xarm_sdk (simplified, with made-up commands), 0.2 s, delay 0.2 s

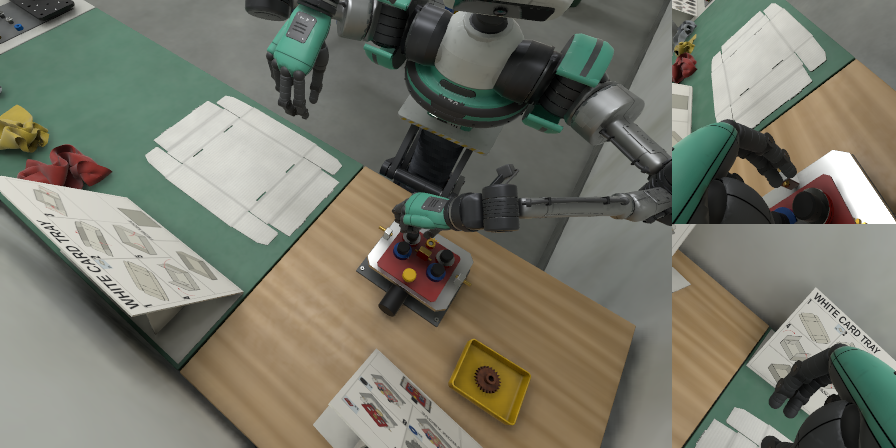R 469 -179 359, 0 0 -100, 100 -1 0, 23, tips 15 28 124, 24 66 126, 6 66 125, -10 40 66, -21 39 60. L 448 75 137, 0 1 -100, 8 100 1, 37, tips 15 -20 125, 24 -73 126, 6 -73 125, -10 -41 61, -21 -39 56. Base. Camera 842 97 766, -43 -24 -87, -53 85 3
right.set_servo_cartesian([468.5, -178.9, 359.1, -180.0, -0.1, 89.2])
right.set_gripper_position(201)
right.move_thumb(15.1, 28.0, 124.3)
right.move_index(23.9, 65.7, 125.6)
right.move_middle(5.9, 65.9, 125.1)
right.move_ring(-10.0, 40.4, 66.1)
right.move_little(-21.1, 38.9, 59.6)
left.set_servo_cartesian([447.8, 75.0, 137.4, 179.7, -0.1, 175.2])
left.set_gripper_position(331)
left.move_thumb(14.9, -20.4, 124.5)
left.move_index(23.8, -73.0, 125.8)
left.move_middle(6.2, -72.7, 125.4)
left.move_ring(-9.7, -41.0, 61.2)
left.move_little(-21.4, -39.1, 56.5)
base.move(0.0, 0.0, 0.0)

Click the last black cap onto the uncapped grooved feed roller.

right.set_servo_cartesian([468.4, -178.9, 359.1, -180.0, -0.1, 89.2])
right.move_thumb(15.3, 27.6, 124.3)
right.move_index(23.9, 66.4, 125.6)
right.move_middle(5.9, 65.9, 125.0)
right.move_little(-21.3, 38.2, 59.2)
left.set_servo_cartesian([436.1, 111.3, 211.9, 179.7, 0.0, 187.6])
left.set_gripper_position(532)
left.move_thumb(14.9, -9.0, 124.5)
left.move_index(23.9, -84.5, 125.8)
left.move_middle(6.2, -84.1, 125.4)
left.move_ring(-9.7, -40.9, 64.0)
left.move_little(-21.5, -39.1, 59.3)
